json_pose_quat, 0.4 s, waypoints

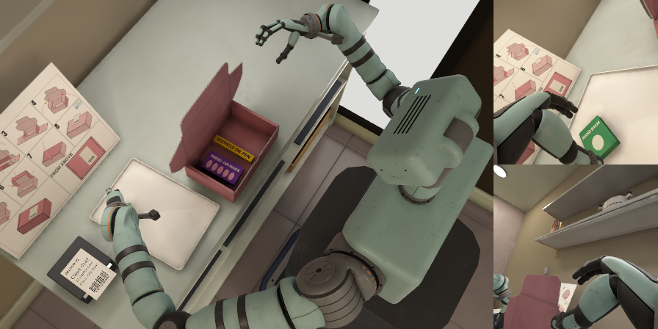R 476 -219 1088, 11 92 -38, 68 21 70, 60, tips 13 3 105, 18 76 106, 4 76 105. L 579 289 887, 0 0 -100, -90 43 0, 71, tips 13 3 104, 18 -81 105, 4 -81 105. Base. Camera 101 462 2162, 21 -33 -92, -82 -57 2
{"right": {"position": [0.476, -0.219, 1.088], "rotation": [0.162, -0.333, -0.760, -0.534], "gripper": 0.060, "thumb": [0.013, 0.003, 0.105], "index": [0.018, 0.076, 0.106], "middle": [0.004, 0.076, 0.105]}, "left": {"position": [0.579, 0.289, 0.887], "rotation": [0.002, -0.535, 0.845, 0.001], "gripper": 0.071, "thumb": [0.013, 0.003, 0.104], "index": [0.018, -0.081, 0.105], "middle": [0.004, -0.081, 0.105]}, "base": [0.000, 0.000, 0.000]}

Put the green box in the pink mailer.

{"left": {"position": [0.578, 0.291, 0.838]}}
